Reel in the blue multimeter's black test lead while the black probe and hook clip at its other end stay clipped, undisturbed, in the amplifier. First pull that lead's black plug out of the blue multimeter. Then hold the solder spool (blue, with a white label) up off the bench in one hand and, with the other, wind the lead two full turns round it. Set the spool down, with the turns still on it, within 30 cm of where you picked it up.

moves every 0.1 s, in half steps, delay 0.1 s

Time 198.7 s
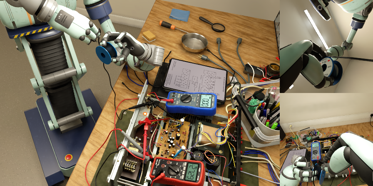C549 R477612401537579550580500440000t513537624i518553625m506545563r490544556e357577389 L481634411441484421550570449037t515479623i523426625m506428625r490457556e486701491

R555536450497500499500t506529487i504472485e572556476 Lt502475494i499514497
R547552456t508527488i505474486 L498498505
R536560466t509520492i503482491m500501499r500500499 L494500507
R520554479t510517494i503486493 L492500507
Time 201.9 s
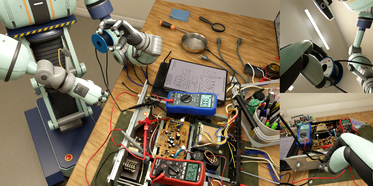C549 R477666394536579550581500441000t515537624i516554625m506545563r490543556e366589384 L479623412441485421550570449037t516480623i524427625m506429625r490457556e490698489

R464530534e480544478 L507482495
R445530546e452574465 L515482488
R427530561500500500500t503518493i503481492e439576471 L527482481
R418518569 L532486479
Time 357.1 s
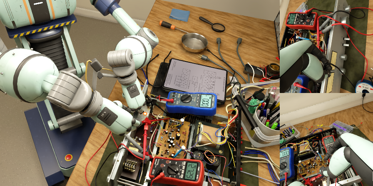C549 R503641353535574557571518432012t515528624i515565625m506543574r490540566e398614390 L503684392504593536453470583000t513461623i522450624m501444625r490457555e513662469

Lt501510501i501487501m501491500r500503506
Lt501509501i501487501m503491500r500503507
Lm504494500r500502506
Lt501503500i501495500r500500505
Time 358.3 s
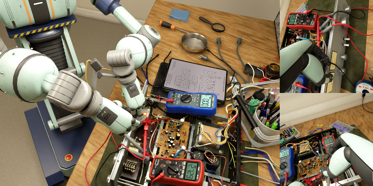C549 R503641353535574557571518432012t515528624i515565625m506543574r490540566e398614390 L502683392504593536453470583022t515472624i524436625m506434626r490460566e515659469

hold
hold
Li501493501m501501499
Li500492501
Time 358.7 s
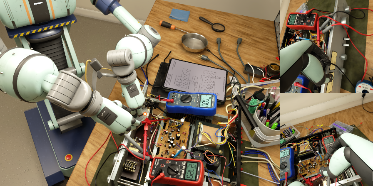C549 R503641353535574557571518432012t515528624i515565625m506543574r490540566e398614390 L502683392504593536453470583022t515472624i524436625m506434626r490460566e515659469

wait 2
Lm499500500
hold
L503500501499500503500
L503496501497498503500i501492501e500492496
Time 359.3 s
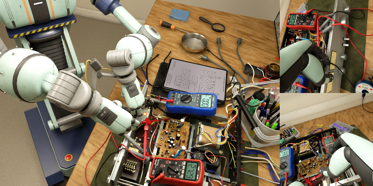C549 R503641353535574557571518432012t515528624i515565625m506543574r490540566e398614390 L502683392504593535453470583023t515472624i523435625m506434625r490460566e515659469

L504492500491494506500e510486503
L506490500487492510500e513490510
L510492503484492515500i501495501
L509494507481490516500i501498501
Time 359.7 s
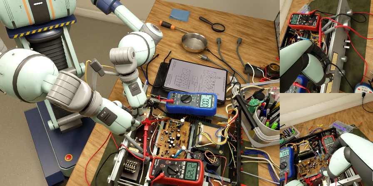C549 R503641353535574557571518432012t515528624i515565625m506543574r490540566e399614390 L503682392499595530452473583025t515472624i524430626m506434625r490460566e518658472

L512498508477488518500i500505500
L513500510474488521500i499506499
L513500512475486523500i499506499
L513502512476486520500
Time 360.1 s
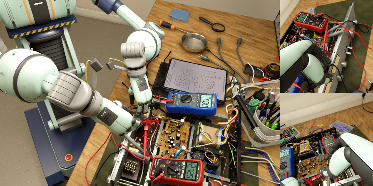C549 R503641353535574557571518432012t515528624i515565625m506543574r490540566e399614390 L505682392481598511447480583024t515472624i524432626m506434625r490460566e521664484

L513504512476488520500
L513506512474488521500
L514508514474486521500
L511508513478488520500
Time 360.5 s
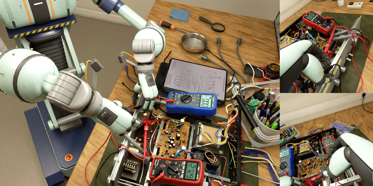C549 R503641353535574557571518432012t515528624i515565625m506543574r490540566e399614390 L508683393466593490442487580023t515472624i524434625m506434625r490460566e522670496

L508508510481490516500
L507506508485492510500
L503504507491494506500
L500502504497498503500
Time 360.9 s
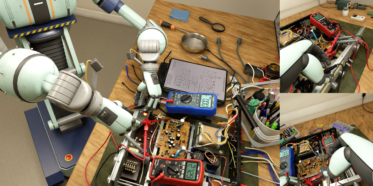C549 R503641353535574557571518432012t515528624i515565625m506543574r490540566e399614390 L509685394458587477438491578023t515472624i524434625m506434625r490460566e521674502

hold
L499498503498500501500
L499498503
hold
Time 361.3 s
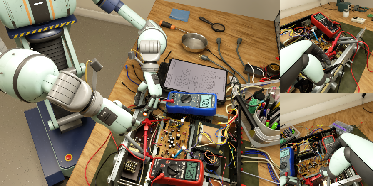C549 R503641353535574557571518432012t515528624i515565625m506543574r490540566e399614390 L509685394456586474437491577023t515472624i524434625m506434625r490460566e521675504

hold
L500500500505502502500
L502500499510506504500
L502500499516512507500
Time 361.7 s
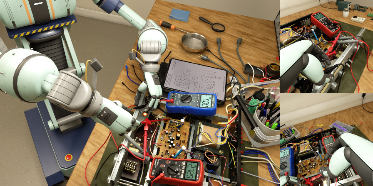C549 R503641353535574557571518432012t515528624i515565625m506543574r490540566e399614390 L510685394455586477438489578023t515472624i524434625m506434625r490460566e521674503

L503502497519514510500
L503500497516512509500
L502498499513510506500i500502500m500501500
L501498502508506503500t500502500i500505500m500504500
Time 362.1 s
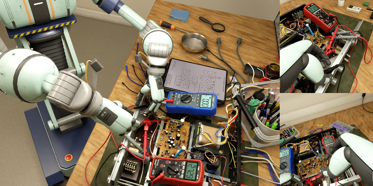C549 R503641353535574557571518432012t515528624i515565625m506543574r490540566e399614390 L510686394448585494448474581023t516472624i524435625m506434625r490460566e522670496

Li500505500
Li500506500m500504500
Li500506500m500504501
Li500506500m500504501
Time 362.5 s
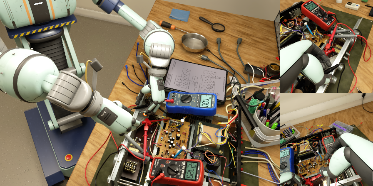C549 R503641353535574557571518432012t515528624i515565625m506543574r490540566e399614390 L511686394447585495449473581020t515474624i524440626m506439625r490460566e522670495

Li500506500m500505500
Li500506500m500506500
Lm500506499
Li500503499m500505499
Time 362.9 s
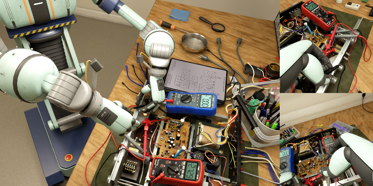C549 R503641353535574557571518432012t515528624i515565625m506543574r490540566e399614390 L511686394447585495448473581013t515474624i524447626m506446626r490460566e522670495

Lt500495499i499504498m500502498
Lt501481495i497509496m500507496r500500498
Lt503468488i496515493m499512492r500500497
Lt504465486i495516493m499514492
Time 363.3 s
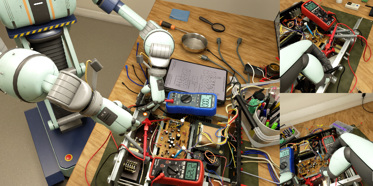C549 R503641353535574557571518432012t515528624i515565625m506543574r490540566e399614390 L510686394447585495449473581007t515472624i523451624m506449624r490460565e522670495

Lt504462483i497517491m499514492r500500497
Lt505461482i498519490r500500497
Lm500514492
Li495517491r500500497
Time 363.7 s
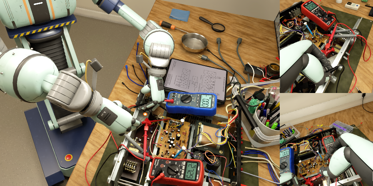C549 R503641353535574557571518432012t515528624i515565625m506543574r490540566e399614390 L510686394447585495449473581004t516471624i523452625m505451623r490460561e522670495

hold
Lr500499497
hold
L501496502502502499500
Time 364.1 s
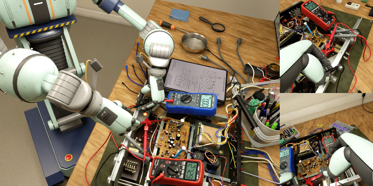C549 R503641353535574557571518432012t515528624i515565625m506543574r490540566e399614390 L510686394447585495449473581004t516470624i523452625m505450623r490459558e522670495

Lt504462481r500499499
L500492500503504497500
L498490501505506496500t503466484i495517491m500512492r500499499
L494490500505506496500t501474490i496513493m500509494r500499499
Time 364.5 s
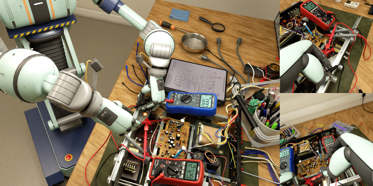C549 R503641353535574557571518432012t515528624i515565625m506543574r490540566e399614390 L510685394449586499451471582004t516469623i523451625m505450624r490458556e522668493

L492492501503506497500
L490494502504506499500
L489494500506504498500i495512494
L487494499505504496500
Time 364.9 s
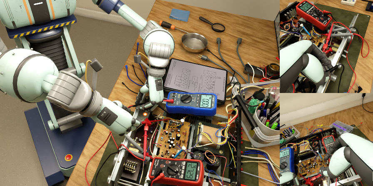C549 R503641353535574557571518432012t515528624i515565625m506543574r490540566e399614390 L509684394451587504453469583004t515470624i525452624m505449624r490457556e522667490

L487494499505506496500
L487494501503506497500
L487494501504506499500
L487496501504504499500
